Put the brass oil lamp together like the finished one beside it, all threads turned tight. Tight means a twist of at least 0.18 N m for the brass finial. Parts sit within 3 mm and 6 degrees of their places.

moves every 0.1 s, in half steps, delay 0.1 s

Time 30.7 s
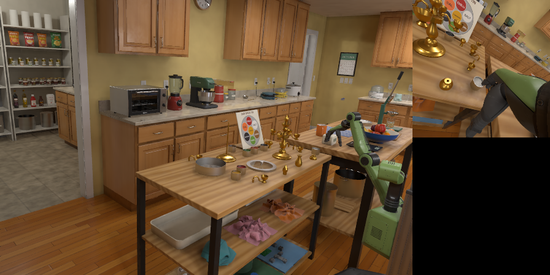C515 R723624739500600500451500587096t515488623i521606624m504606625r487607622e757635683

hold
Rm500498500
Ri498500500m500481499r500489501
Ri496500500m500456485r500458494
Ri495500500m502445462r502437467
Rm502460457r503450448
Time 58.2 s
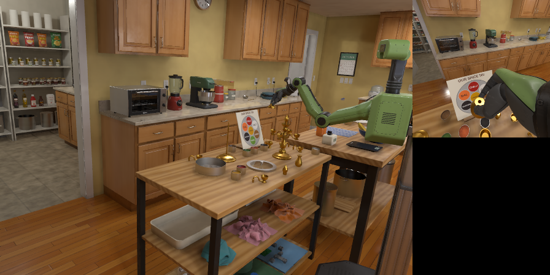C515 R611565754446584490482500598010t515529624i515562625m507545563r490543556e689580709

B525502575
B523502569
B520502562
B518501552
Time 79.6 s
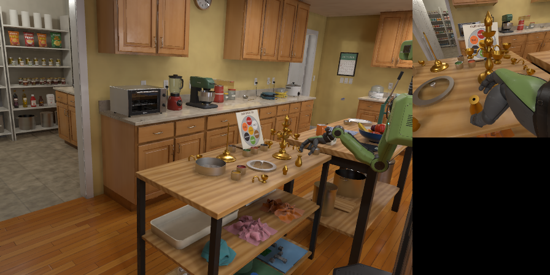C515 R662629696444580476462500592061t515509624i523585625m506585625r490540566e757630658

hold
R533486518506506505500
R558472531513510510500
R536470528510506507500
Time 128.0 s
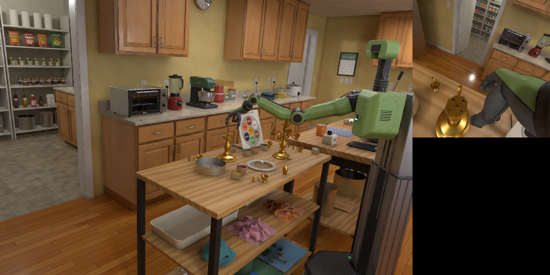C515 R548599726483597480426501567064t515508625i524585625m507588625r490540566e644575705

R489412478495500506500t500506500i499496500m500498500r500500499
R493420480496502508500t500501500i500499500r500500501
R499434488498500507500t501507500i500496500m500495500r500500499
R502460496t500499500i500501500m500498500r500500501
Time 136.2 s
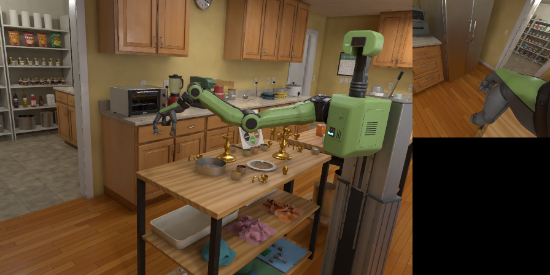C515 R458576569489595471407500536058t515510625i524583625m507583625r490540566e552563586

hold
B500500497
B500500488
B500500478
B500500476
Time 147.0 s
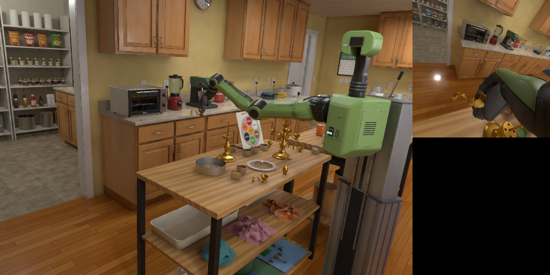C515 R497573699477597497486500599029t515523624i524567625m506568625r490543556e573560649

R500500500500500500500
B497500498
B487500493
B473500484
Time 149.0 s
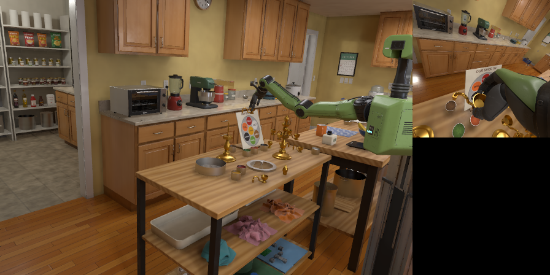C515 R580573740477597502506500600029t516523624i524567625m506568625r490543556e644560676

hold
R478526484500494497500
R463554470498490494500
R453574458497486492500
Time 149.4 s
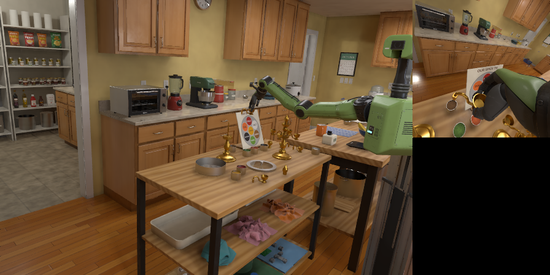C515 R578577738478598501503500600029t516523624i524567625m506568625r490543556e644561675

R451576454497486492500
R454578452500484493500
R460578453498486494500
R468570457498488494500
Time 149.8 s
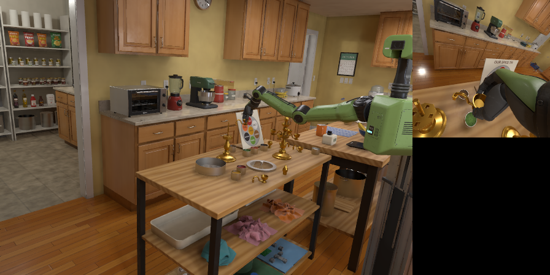C515 R569593729484599498493501600029t516523624i524567625m506568625r490543556e640567670

R474556462496490495500
R485532476
R494510492
hold
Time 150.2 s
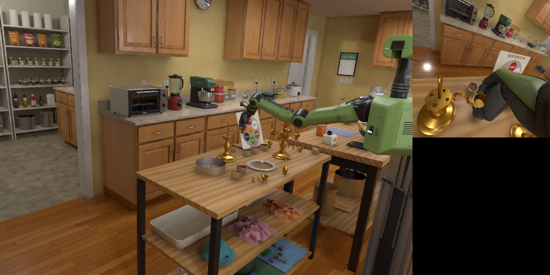C515 R564603722487599495488504599029t516523624i524567625m506568625r490543556e638572666

hold
hold
R499498498
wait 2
Rt500513497i498493498m500492497
hold
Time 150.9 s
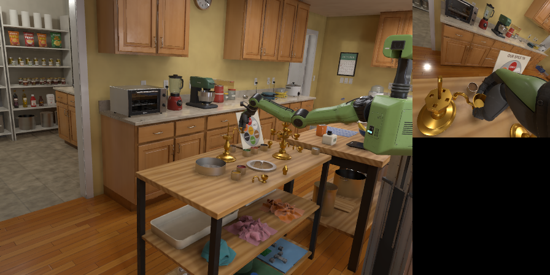C515 R564603722487599495488504599029t516523624i524567625m506568625r490543556e638572666

R497500500500498500500
R487502500502490499500
R478504497502482499500
R478510497502484499500
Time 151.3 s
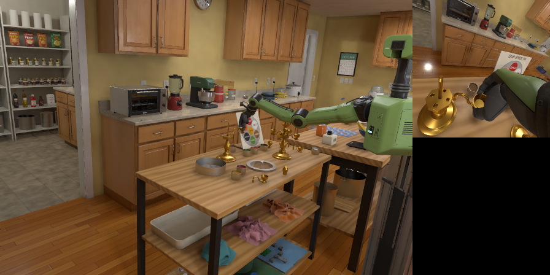C515 R563603722487599495485503599029t516523624i523567625m506568625r490543556e637572666

R486512498500492500500
R494508499
hold
R502500499500500500500
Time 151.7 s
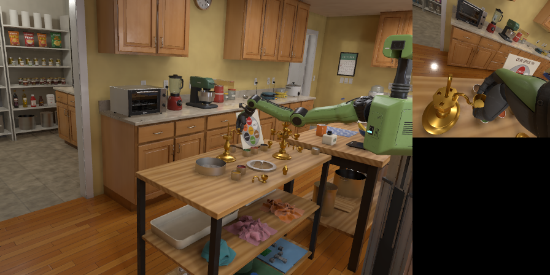C515 R560605722488599494478503597029t516523624i523567625m506568625r490543556e635570664

hold
hold
Rt500514497i499494499m500493498
hold
hold
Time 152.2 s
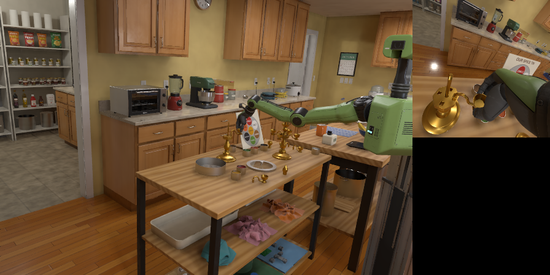C515 R560605722488599494478503597029t515523624i523567625m506568625r490543556e636570664

hold
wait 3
R497502500
R497506500500502503500
R497506500
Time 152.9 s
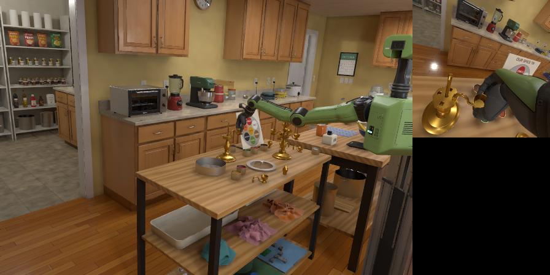C515 R560605722488599494478503597029t515523624i523567625m506568625r490543556e635570664

R500506500
R500504500
R498504501
R497502502
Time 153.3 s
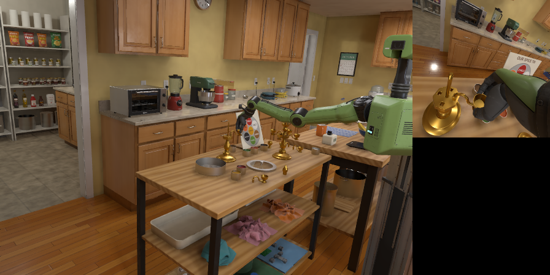C515 R560607722487599494479503598029t515523624i523567625m506568625r490543556e635571664

R496502501500500503500
R499504498502502503500
R504506495504506502500
R505504494
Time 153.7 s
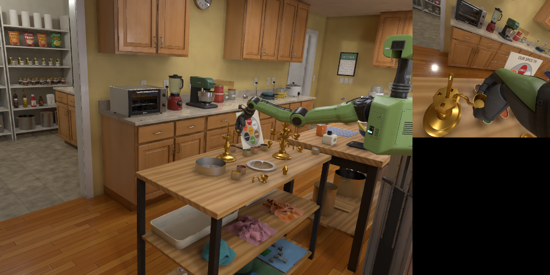C515 R559608722486599494479503598029t514523624i523567625m506568625r490543556e635571664

hold
hold
R500500500500500500500
hold
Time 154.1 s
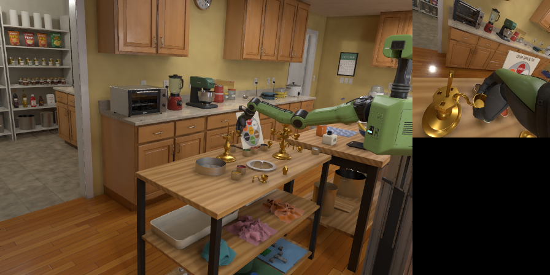C515 R560608722485599496481501598029t515523624i523567625m506568625r490543556e637573664

hold
R502502496502504503500
R504508492505508506500
R504512492505508506500
R504510495505504506500
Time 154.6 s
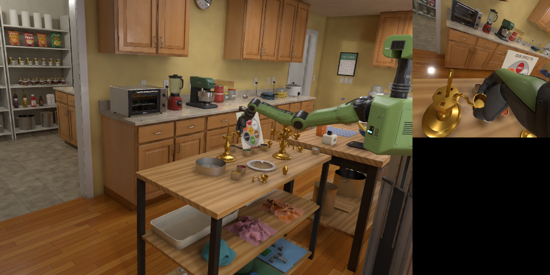C515 R560609721483599498484499599029t515523624i523567625m506568625r490543556e638576664

R500506497502502503500
hold
hold
hold
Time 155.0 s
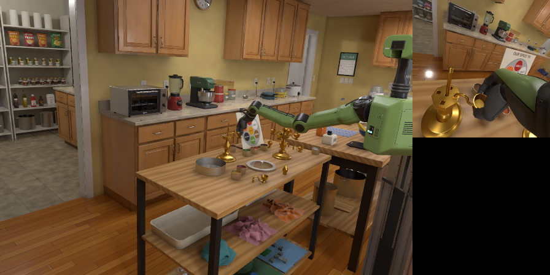C515 R560611721480598500486497599029t514523624i523567625m506568625r490543556e640579664

hold
hold
Rt502513498m500492497
hold
R499500498
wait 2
Rt501507499i500497500m500496499
Rt499500500i500501500m500499500
Rt500498500i500502500m500502500
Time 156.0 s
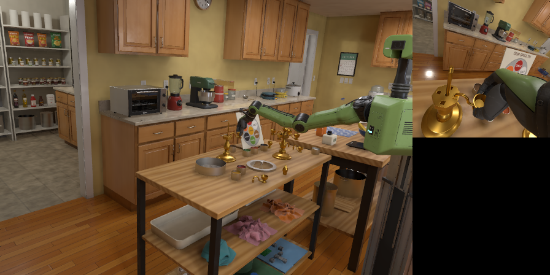C515 R560611721480598500486497599029t515523625i523566625m506568625r490543556e640578664

Rt500497500i500503500m500503500
Rt500497500i500504500m500504500
Rt500493500i500509500m500508500r500499502
R502500499t500490500i500513500m500512500r500499505
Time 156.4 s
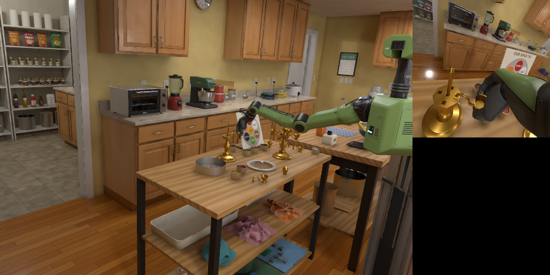C515 R560611721480598500486497599036t515520625i523570626m506572625r490543556e640578664

Ri500511500r500499506
Rm500505500r500499506
Rr500499505
hold
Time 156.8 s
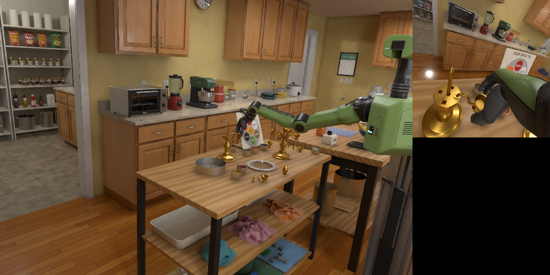C515 R560611720480598500486497599057t515510625i523583626m506583625r490541562e640579664

Ri501500500r500499502
hold
Rr500500501
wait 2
R500490500
R500476500
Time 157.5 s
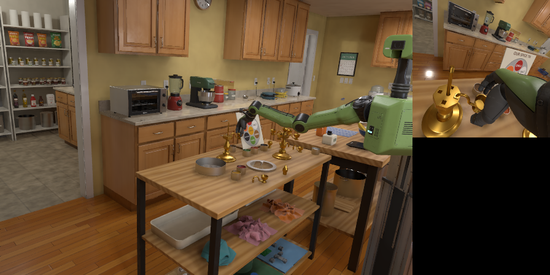C515 R560611721480598500486497599058t515510625i524583626m506583625r490540566e640579664

R500460500
R500448500500498500500
R500454500
R500476497
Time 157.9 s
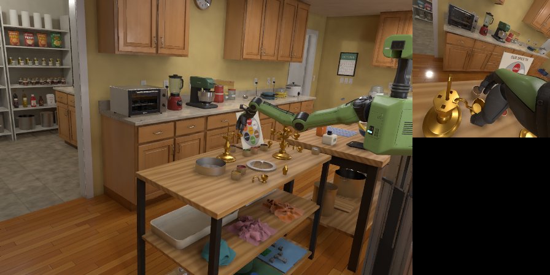C515 R560604721480598500485497599058t515510625i524583626m506583625r490540566e639576665

hold
hold
hold
R500500500
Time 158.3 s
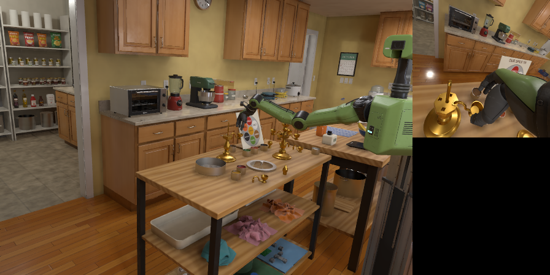C515 R560601721480598500485497599058t515510625i524583626m506583625r490540566e639575665

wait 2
R500478500500498500500
R500458500500496500500
R500448500500496500500
R502454499500496500500
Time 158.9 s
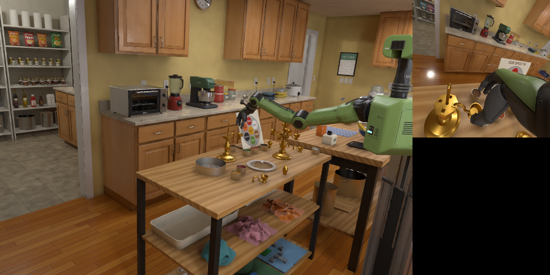C515 R560597721480598499484497599058t515510625i524583626m506583625r490540566e638573666

R502472499
R500490500
hold
hold
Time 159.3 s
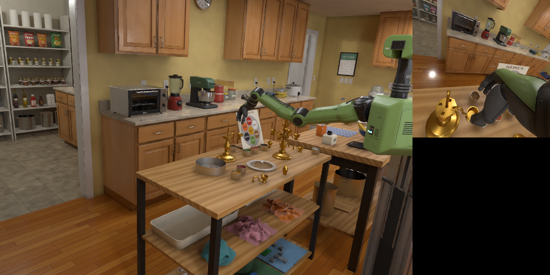C515 R560591720480598499482497598058t515510625i524583626m506583625r490540566e637571666

hold
B500500494
B500500483
B500500470
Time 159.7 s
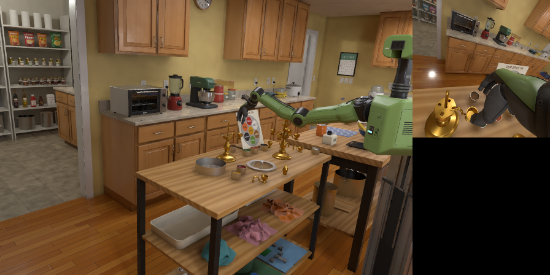C515 R561591722480598499483497598058t515510625i524583626m506583625r490540566e637571666

R502500503 B500500458
R504498505 B500500448
B500500438
R501498502 B500500431
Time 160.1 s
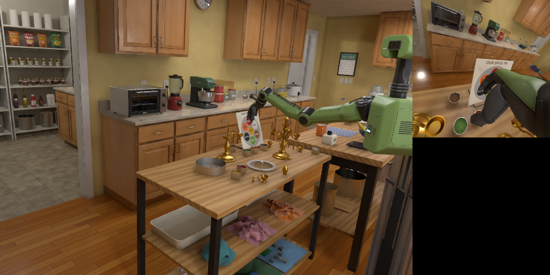C515 R582591741481598502495497600058t515510625i524583626m506583625r490540566e649571674

B501500425
R503500500 B501500421
B501500418
B501500417
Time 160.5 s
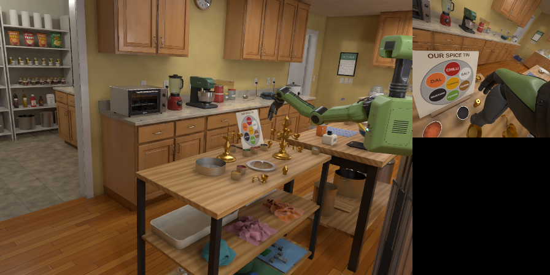C515 R623591766482598506517497598058t515510625i524583626m506583625r490540566e672570687

R502498499 B501500419
B501500423
B501500429
B501500437
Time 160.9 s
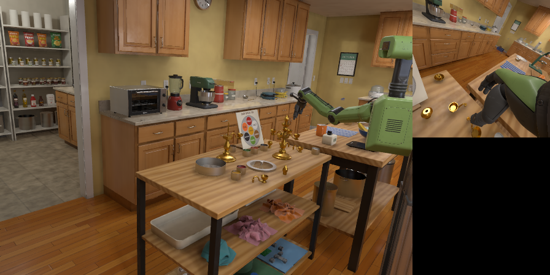C515 R671591783483598510539497592058t515510625i524583626m506583625r490540566e701570694

R496500498 B501501446
B501501456
B501501468
R496498498 B501501480
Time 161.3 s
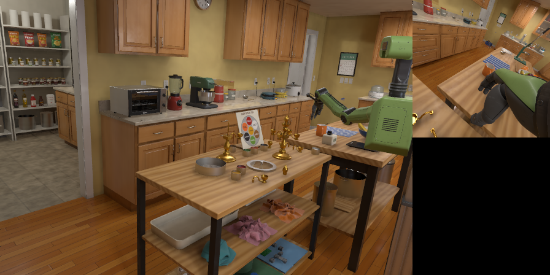C515 R702591787485598512552498585058t515510625i524583626m506583625r490540566e721570695

hold
R495500496
hold
R499500498
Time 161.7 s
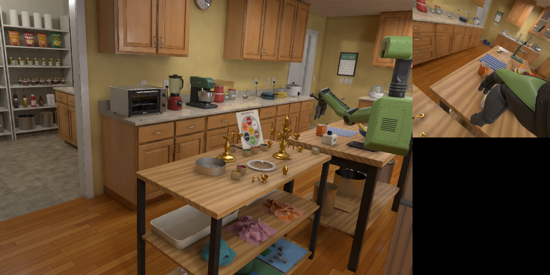C515 R706591787485598513554497584058t515510625i524583626m506583625r490540566e725570695

hold
hold
R480532493 B500500500
R460566483502498499500
R448588474502496499500
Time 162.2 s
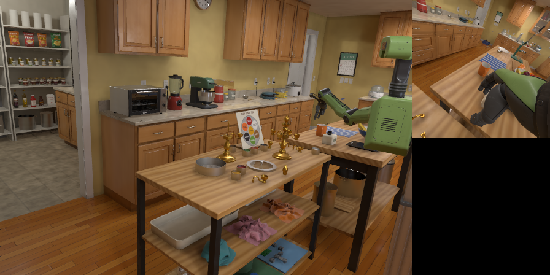C515 R705593787485598513554497584058t515510625i524583626m506583625r490540566e725572694

R450590470
R454592465500498503500
R458592461500498503500
R460592457500498503500
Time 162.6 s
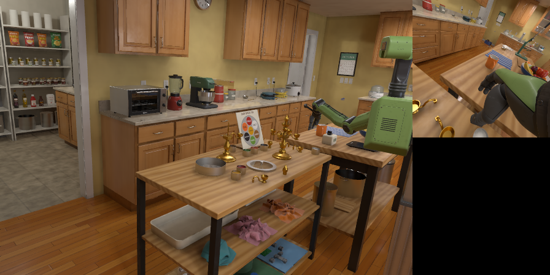C515 R695611781484598513552497585058t515510625i524583626m506583625r490540566e724584689

R465590456499498506500
R470582457498498504500
R477566462498498504500
R485538476
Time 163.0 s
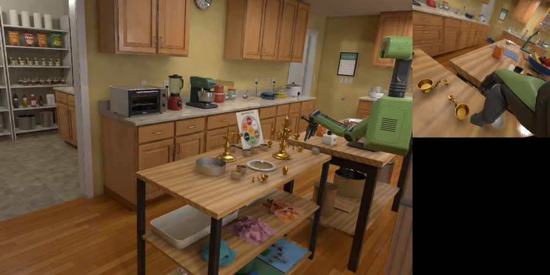C515 R688630772482598512551499586058t515510625i524583626m506583625r490540566e725595682

hold
hold
hold
hold
R500500500
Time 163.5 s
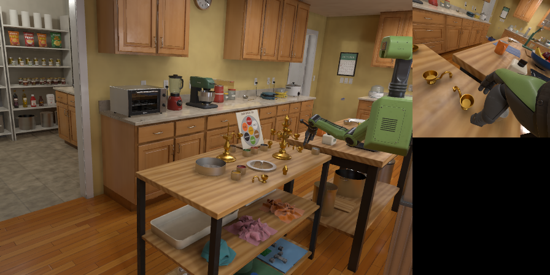C515 R687634769480597512550500586058t515510625i524583626m506583625r490540566e726598680

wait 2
R483516520500488500500
R467532540500478500500
R468542537500478500500
R483540520500486500500
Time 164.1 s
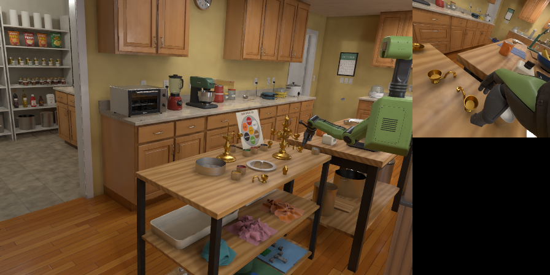C515 R683638772479597510544500590058t515510625i524583626m506583625r490540566e721596682

R495536506500492500500
R500526500
R502516499
hold
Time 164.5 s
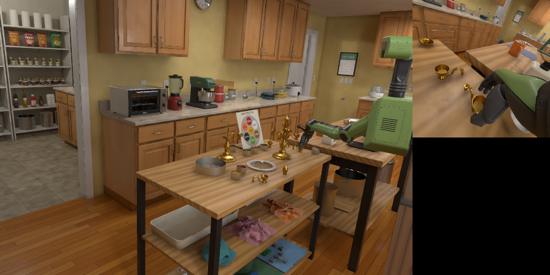C515 R681645775479597508537500593058t515510625i524583626m506583625r490540566e717594682

hold
Rt500503500i500496500m500496500
Ri500495500m500495500
Rt500503500i500495500m500495500
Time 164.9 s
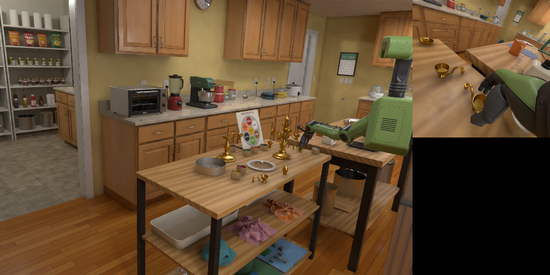C515 R681646775479597508537500593057t515510625i524582626m506582625r490540566e717594682

Rt500504500i500495500m500495500
Ri500494500m500495500
Rt500504500i500494500m500495500
Rt500505500i500494500m500495500
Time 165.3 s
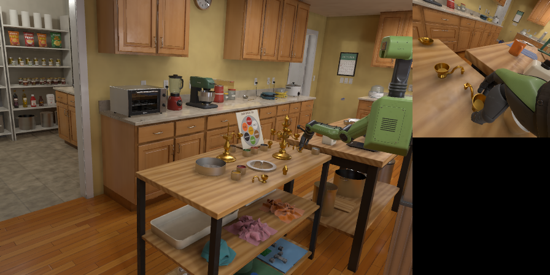C515 R681646775479597508537500593046t515515625i524575626m506575625r490540566e717594682

Rt500505500i500494500m500495500
Rt500506500i500494500m500495500
Rt500506500i500494500m500495500
Rt500501500i500499500m500495500
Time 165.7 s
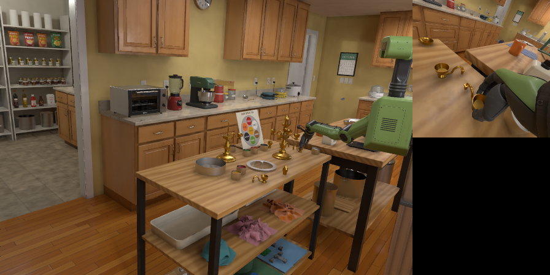C515 R681646775479597508537500593034t515520625i524568626m506569625r490540566e717594682

Rt500505499i499497499m500499499
Rt501510498i499495499m500498499r500500498
Rt501516497i499493498m500496498r500500497
Rt501515497m500494498r500500497
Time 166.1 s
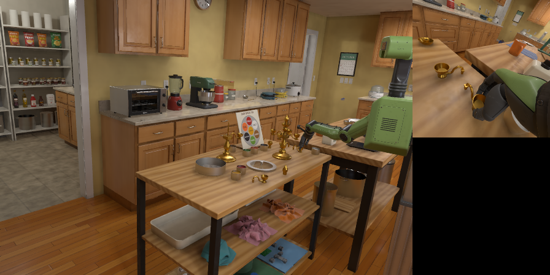C515 R681646775479597508537500593031t515522625i524566626m506568625r490540565e717594682

Rt501515497i499491498m500492498r500500497
Rr500500497
Rr500500497
Ri498492498r500500497
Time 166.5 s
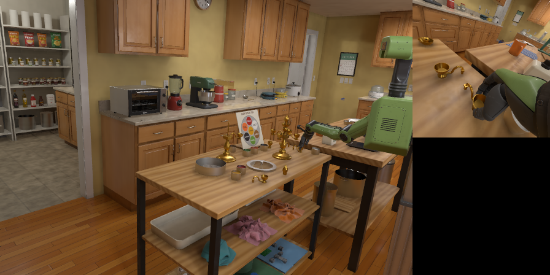C515 R681646775479597508537500593029t515522625i525565626m507567625r490540561e717594682

R499496498
R499484498r500501497
R500466500500504500500
R501446502500506500500
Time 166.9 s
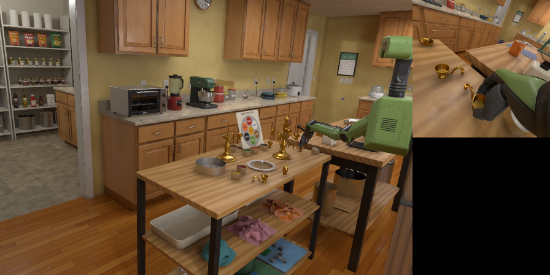C515 R681644775479597508538500593029t515522625i524565626m507567626r490541558e718594682

R507430502500508500500t502515497r500501499
R520414507500512500500
R534406509499516498500
R547402510499518498500
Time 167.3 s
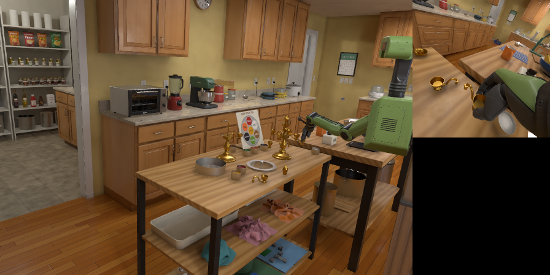C515 R684629776480597510545500589029t515522625i524565626m507567625r490542556e719592684

R552402506499520498500
R556404501499522498500
R556406498499522498500
R562410496500522500500
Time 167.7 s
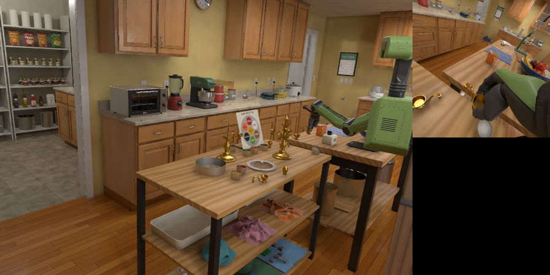C515 R695609777483598512557500582029t515522625i524565626m507567625r490542556e723585688

R569414498503524500500
R580428503504528502500
R588440511502532503500
R595452513501534504500
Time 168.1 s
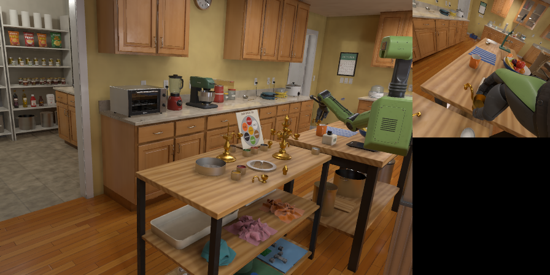C515 R709593778485597517571499570029t515522625i524565626m507567625r490542556e730579692

R600454513499534506500
R601456504499534506500
R602454499498534507500
R600456490496536508500
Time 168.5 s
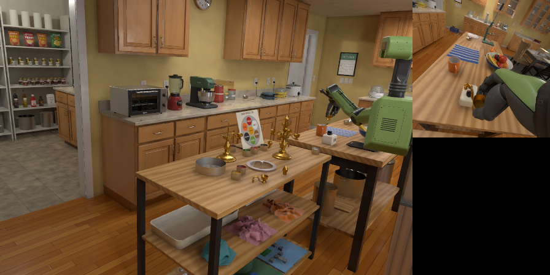C515 R729584781485597520586503551029t515522625i524565626m507567625r490542556e737570695

R601456484496536508500
R596458478496534508500
R592460473494534509500
R582466469493530510500
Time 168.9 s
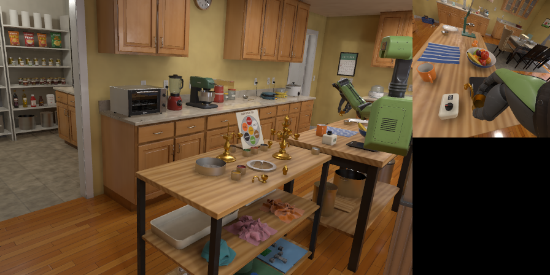C515 R750575778484597520596510527029t515522625i524565626m507567625r490542556e744561696

R568470471494526509500
R540482480496516505500
hold
hold
